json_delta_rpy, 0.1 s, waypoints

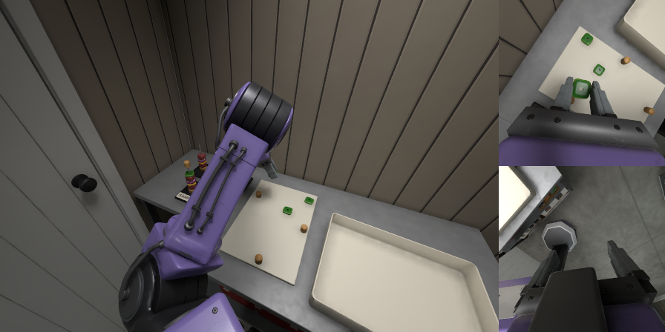R 374 -403 356, 0 0 -100, 0 -100 0, 94. L 513 495 164, 38 -29 -88, -61 -79 0, 34. Base. Head 55 36. Camera 101 72 620, 46 66 -59, 82 -58 0

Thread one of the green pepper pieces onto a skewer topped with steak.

{"right": {"position": {"x": -0.1, "y": -0.4, "z": 0.3}}, "left": {"position": {"x": -22.7, "y": 82.1, "z": 40.9}, "rotation": {"roll": 0.1, "pitch": 0.4, "yaw": 0.1}, "grip": 0.33}, "base": {"forward": -0.1, "left": 0.0, "turn_left": 0.0}, "head": {"pan": -0.9, "tilt": -0.3}}
